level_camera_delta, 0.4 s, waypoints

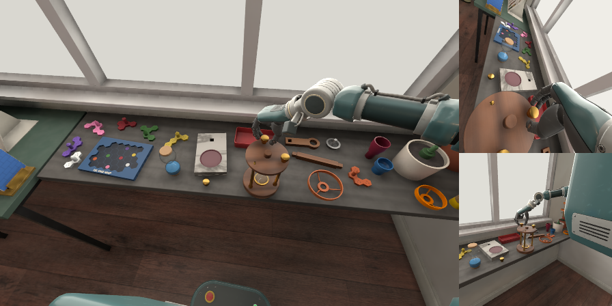R 112 470 413, -1 100 0, -78 -1 62, 30, tips 15 24 125, 24 69 125, 6 69 125, -10 41 65, -22 39 59. Base. Camera 666, 0 80 60, 100 0 0

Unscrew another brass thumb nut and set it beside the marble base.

R499500499500555501501t500500500i500500500m500501500r500499502l500500500 B500500500
